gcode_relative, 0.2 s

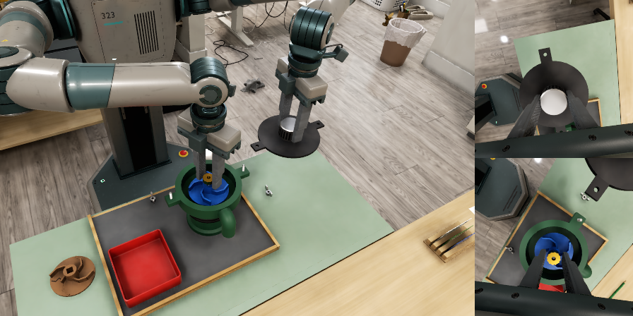R 639 -1 164, 0 0 -100, 90 43 0, 35. L 624 227 214, 0 0 -100, 100 -5 0, 54. Base. Camera 1121 -231 781, -59 37 -72, 49 87 5

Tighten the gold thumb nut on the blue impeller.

T1 G91 G1 X0.2 Y0.1 Z-0.4 A0.5 B0.2 C22.9 S35.2
T2 G91 G1 X0.0 Y0.0 Z0.0 A0.0 B0.0 C0.0 S43.8
